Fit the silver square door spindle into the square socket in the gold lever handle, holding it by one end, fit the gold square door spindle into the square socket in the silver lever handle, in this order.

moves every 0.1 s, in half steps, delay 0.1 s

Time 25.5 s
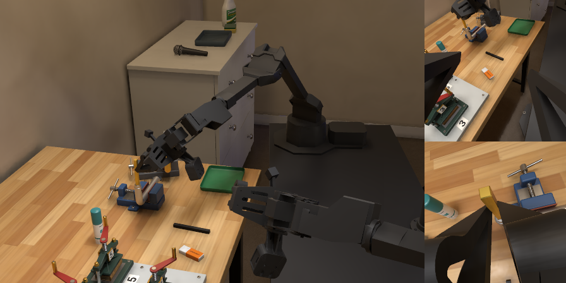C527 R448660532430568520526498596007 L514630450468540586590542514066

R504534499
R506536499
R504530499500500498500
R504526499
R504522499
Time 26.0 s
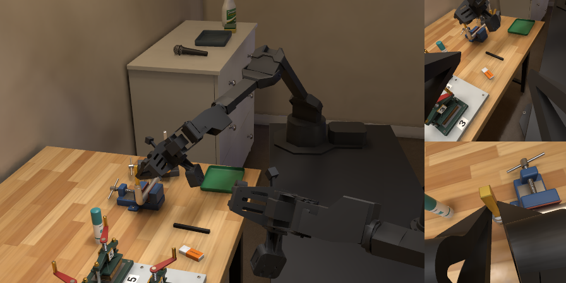C527 R447665533429568520526498597007 L514630450468540586590542514066

R502528502499502496500
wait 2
R500496500498502500500
R498470498495502505521
R498464498
hold
R497462496
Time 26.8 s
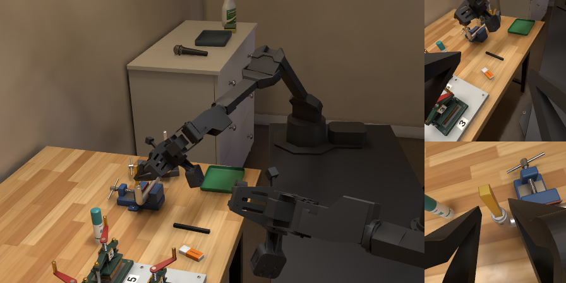C527 R447665533429568521527498596028 L514630450468540586590542514066

R497460495
R505452493
R516442489493500507500
R536426485
R555410481491498508500
R570398484
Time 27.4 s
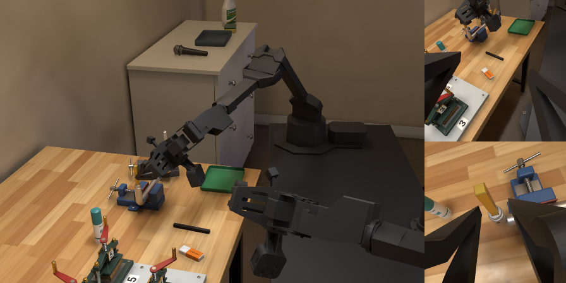C527 R449664533430568522528498596028 L514630450468540586590542514066

R574396491
R567406501493498507500
R557418509
R541432512
R529444511
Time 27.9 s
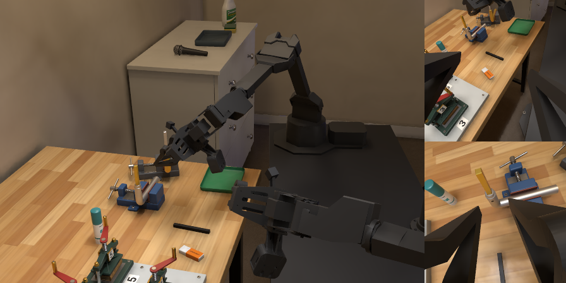C527 R462654532429567521527499596028 L514630450468540586590542514066

hold
R509456502
hold
hold
hold
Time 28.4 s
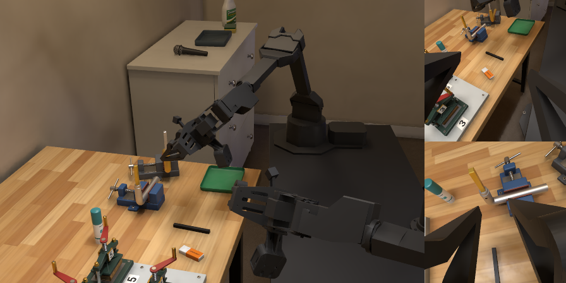C527 R465652534429567521527498596028 L514630450468540586590542514066

hold
hold
hold
hold
hold
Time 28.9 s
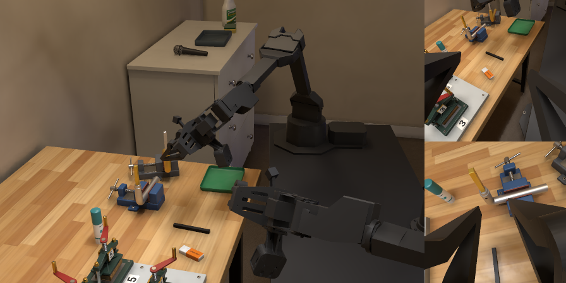C527 R465652534429567521527498596028 L514630450468540586590542514066

hold
hold
hold
hold
hold
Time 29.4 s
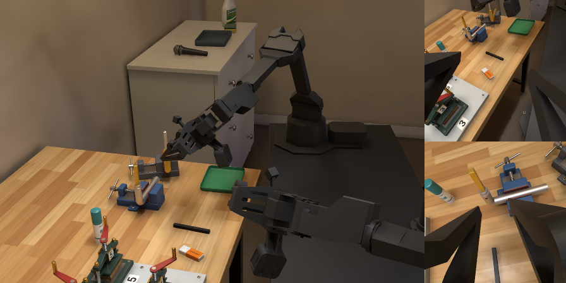C527 R465652534429567521527498596028 L514630450468540586590542514066

done
